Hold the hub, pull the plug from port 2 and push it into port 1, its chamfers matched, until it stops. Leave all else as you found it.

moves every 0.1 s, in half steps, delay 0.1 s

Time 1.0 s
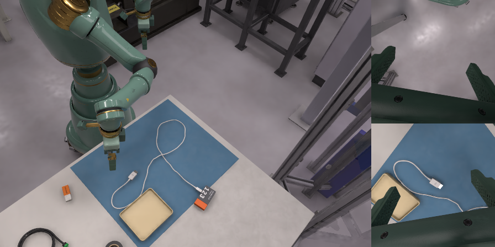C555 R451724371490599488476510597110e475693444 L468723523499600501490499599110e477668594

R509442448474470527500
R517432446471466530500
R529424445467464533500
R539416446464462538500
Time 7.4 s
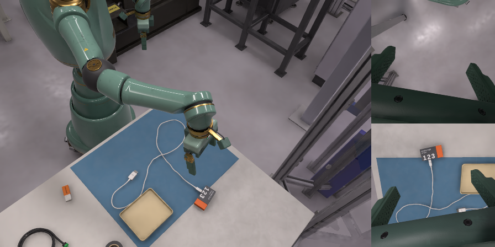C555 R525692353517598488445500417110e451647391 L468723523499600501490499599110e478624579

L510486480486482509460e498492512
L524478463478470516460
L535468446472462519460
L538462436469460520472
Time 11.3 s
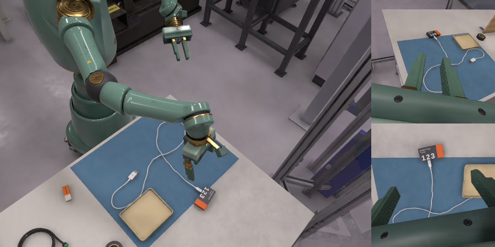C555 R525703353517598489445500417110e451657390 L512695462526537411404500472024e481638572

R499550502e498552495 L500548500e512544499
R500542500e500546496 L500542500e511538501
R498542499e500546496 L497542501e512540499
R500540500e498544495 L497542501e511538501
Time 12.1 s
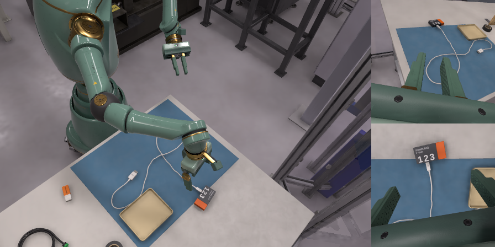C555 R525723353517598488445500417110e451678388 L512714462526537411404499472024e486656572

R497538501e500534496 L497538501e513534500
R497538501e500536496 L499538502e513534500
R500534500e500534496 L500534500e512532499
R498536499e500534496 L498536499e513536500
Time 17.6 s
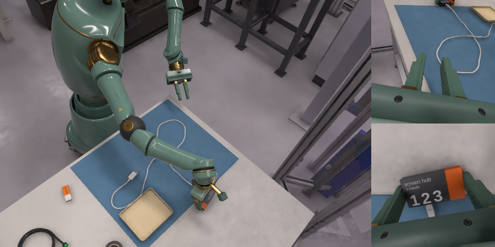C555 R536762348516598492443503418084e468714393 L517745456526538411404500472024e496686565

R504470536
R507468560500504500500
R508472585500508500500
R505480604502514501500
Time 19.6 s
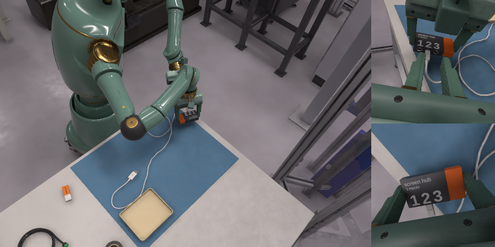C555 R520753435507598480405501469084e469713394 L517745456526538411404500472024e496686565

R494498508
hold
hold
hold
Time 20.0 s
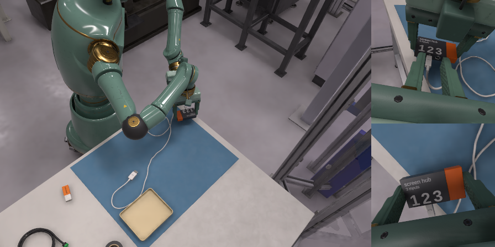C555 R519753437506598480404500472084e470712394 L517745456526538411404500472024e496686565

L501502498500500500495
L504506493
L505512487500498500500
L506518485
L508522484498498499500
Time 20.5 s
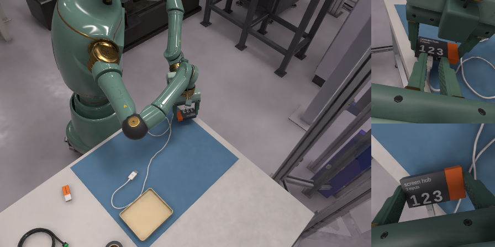C555 R519753437506598480404500472084e470712394 L517747454526538411404500472019e496688564

L508524484498498499500
L506522485
L502518488500498500500
L500512491
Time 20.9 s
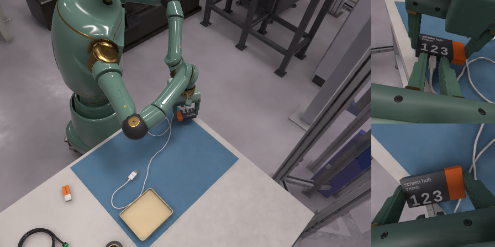C555 R519753437506598480404500472084e470712394 L519752451527537411404500470019e496694561

L500506496
hold
L500500500
L500498500500498500481
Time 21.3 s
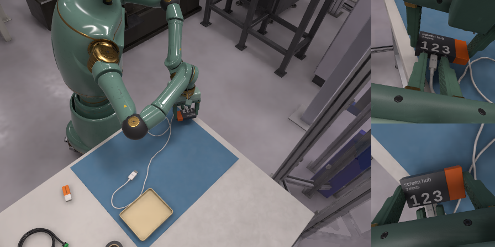C555 R519753437506598480404500472084e470712394 L519754449528537411405500470019e496696559

hold
L500498500500500500500
hold
hold
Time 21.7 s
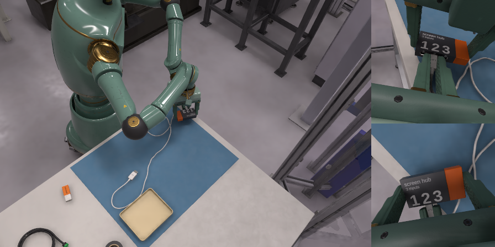C555 R519752437506598480404500472084e470712394 L519754449528537412405500470009e496695559

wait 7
L500498504
L497498510
L497498514
L496498516
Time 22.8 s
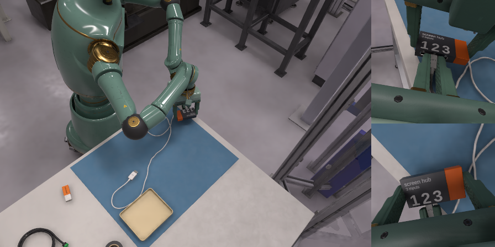C555 R519752438506598481404500472084e470712394 L519754450528537411405500470009e496695559

L495498518
L495498518
L500498518
L503500511
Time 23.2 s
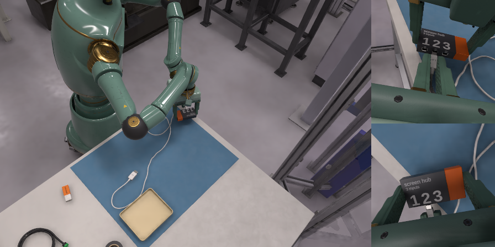C555 R519753437506598481404500472084e470712394 L519753453528537411405500469009e496695562

L511500506
L515498501
L516498499
L512498499
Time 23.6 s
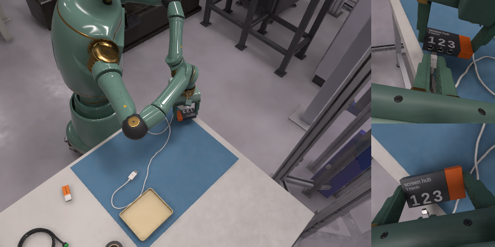C555 R519753437506598480404500472084e470712394 L521754454528537411405500470009e497695564

L506500497
L503500495
hold
hold
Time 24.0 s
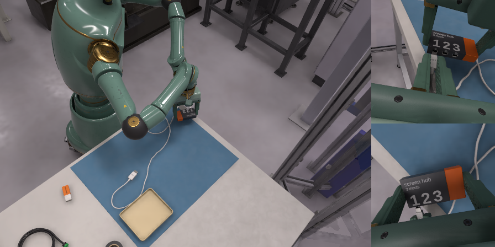C555 R519753437506598480404500472084e470712394 L523754453528537411405500470009e497697563

hold
L498498499
L498498495
L499500493
R499498502 L500500496
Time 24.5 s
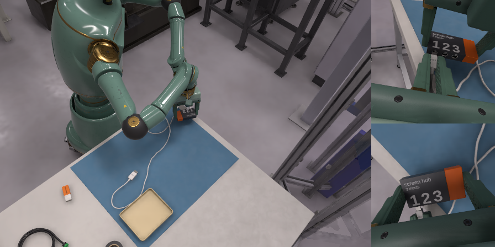C555 R519752437506598480404500472084e470712394 L523754452528537412405500470009e497697563

R498500504 L500498496
R497498505500498500500 L501498494
R496498507 L499498493
R495498509 L502498492
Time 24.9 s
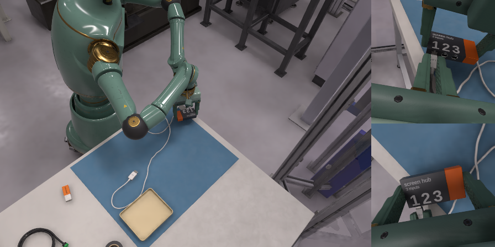C555 R519752437506598479404500472084e470712394 L523754452528537412405500470009e497697562

R496498512502496501500 L503498490
R496498512 L502498488
L502498488
R494498512 L503496486
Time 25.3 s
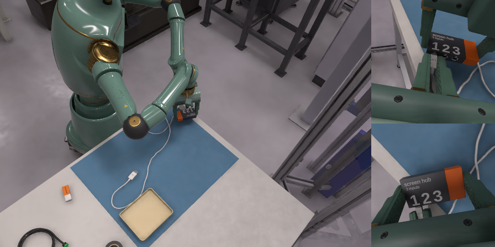C555 R519753438506597478404500472084e471712395 L523754451528538412405500470009e496697561

hold
hold
R495498509 L502498492
R497500505 L500498496
R498500504503498499500 L499498497
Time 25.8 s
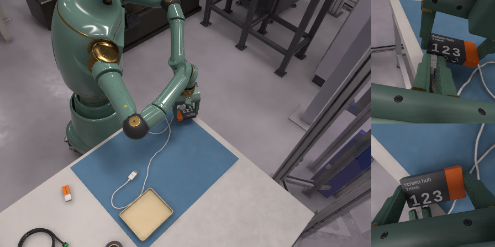C555 R519752437506597479404500472084e471712394 L523754451528538412405500470009e496697561

R498498499502500501500 L498498499
R499498497 L497498501
hold
L499498502
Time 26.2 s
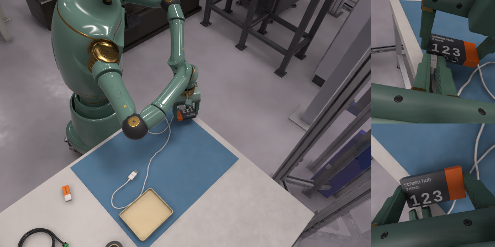C555 R519752437506598480404500472084e470712394 L523754451528537412405500470009e496697561

hold
hold
L499498502500500500516
hold
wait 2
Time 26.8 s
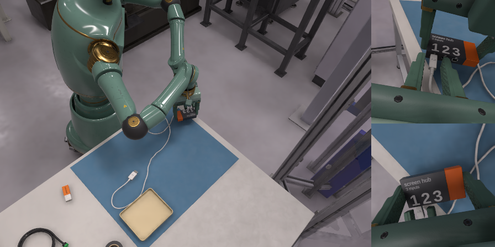C555 R519753437506598480404500472084e470712394 L523754451528537412405500470025e496697561

L498498499
hold
L498492504
L496480512
R501498498 L492464520500500500519
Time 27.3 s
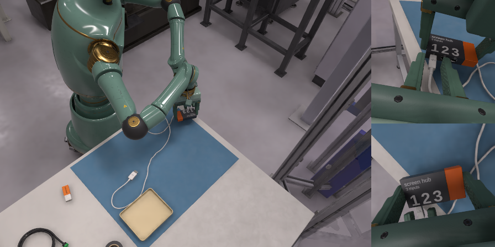C555 R519753437506598480404500472084e470712394 L523753451528537412405500470025e496697561

R506498492501498498500 L491452527
R516500479501494498500 L489442530e493430521
R528500463500490500500 L489436530e488424519
R539500443500484500500 L489438526e486432522
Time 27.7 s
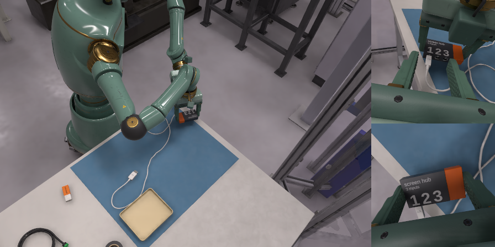C555 R521753434507598481405500469084e469713394 L522742457528537412405500469044e496686565

R546500425501478498500 L492444520e486446518
R546500411502476496500e481500493 L494456512e486456510
R542498402502476496500e471498487 L496470507e488468505
R536498401501474498500e475490487 L498484504
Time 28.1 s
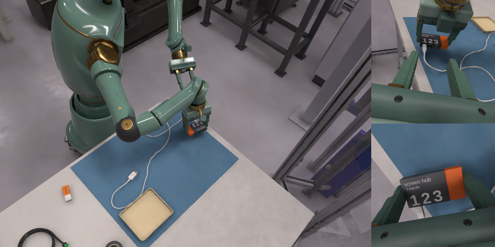C555 R530753418509598483411500455084e465713392 L520732461528537412405500469044e493673569

R531498397499474497500e477486488
R527498397499476497500e478492491 L497498501
R521496396499476497500
R514498395501474498500
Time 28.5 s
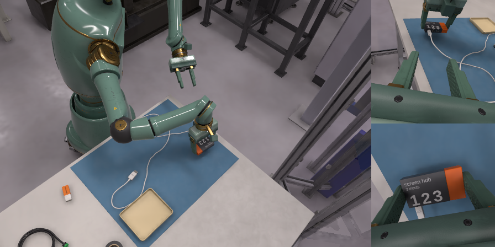C555 R536753397512598486420501440084e461711390 L520730461528537412405500469044e492671569

R512500396499474497500
R507502395499476497500
R503502395499476497500
R497504397501476498500
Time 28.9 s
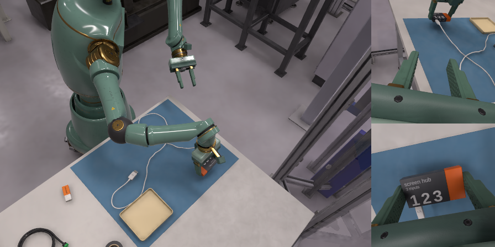C555 R538753375515598489432502426084e459711389 L520731461528537412405500469044e492671569

R496506403498480499500
R493510413498486499500
R491514426
R491518443
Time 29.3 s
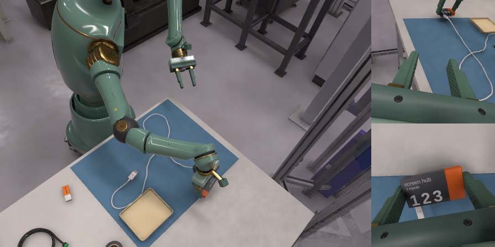C555 R536756356516598493443503418084e463713391 L520730461528537412405500469044e492671569

R494522461
R498520474
R500516487
R500508496
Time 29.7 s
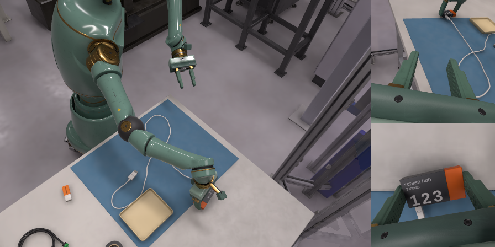C555 R535761348516598493443503418084e467714393 L520730461528537412405500469044e492671569

R498502499
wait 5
R499498502
hold
hold
hold
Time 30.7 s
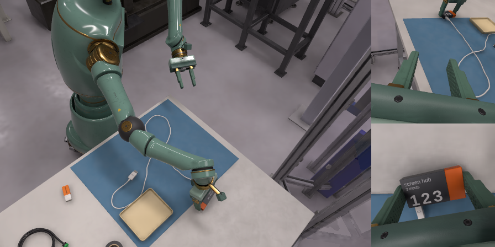C555 R535761348516598492442503418084e467715393 L520730461528537412405500469044e492671569

R499500502
R499502502498500499516
R500502500
R498500499500500500500
hold
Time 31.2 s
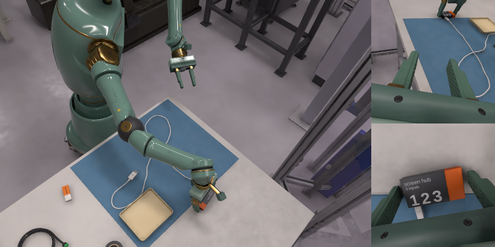C555 R535762348517598491442503418100e466715393 L520730461528537412405500469044e492671569

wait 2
R499496502
R499484502
R497468501500500500510
R494446503
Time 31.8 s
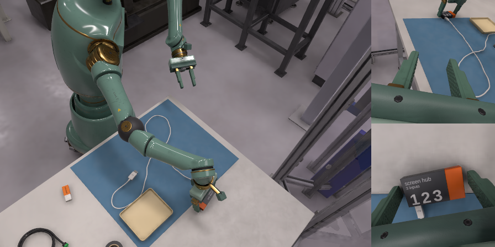C555 R535761348516598492443503418100e467715393 L520731461528537412405500469044e492671569

R492428507
R488420510
R486422510
R486440509
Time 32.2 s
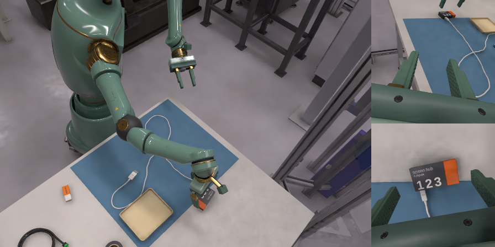C555 R534748349517598492442503418110e465710391 L520730461528537411405500469044e492671569

R489460508
R495482504
hold
hold
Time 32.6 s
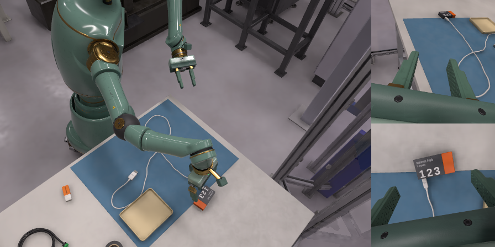C555 R532739351517598492443503418110e464708391 L520730461528537412405500469044e492671569

hold
hold
hold
hold
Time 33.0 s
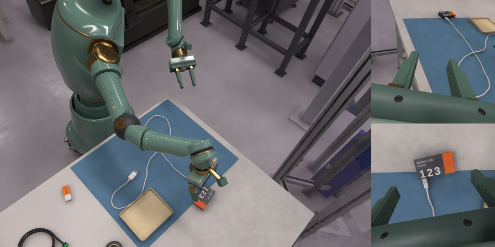C555 R532739351516598492443503418110e464708391 L520730461528537412405500469044e492671569

hold
hold
hold
hold
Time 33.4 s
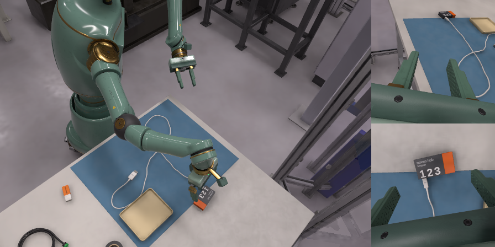C555 R532739351516598492443503418110e464708391 L520730461528537412405500469044e492671569

hold
hold
hold
hold
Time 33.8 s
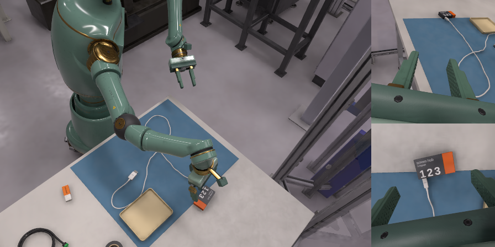C555 R532739351516598492443503418110e464708391 L520730461528537412405500469044e492671569

hold
hold
hold
hold
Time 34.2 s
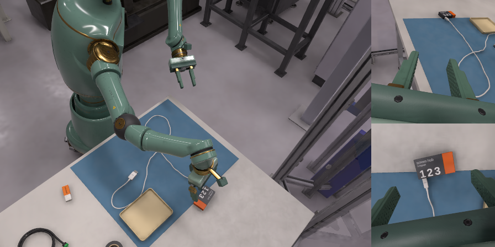C555 R532739351516598492443503418110e464708391 L520730461528537412405500469044e492671569

done
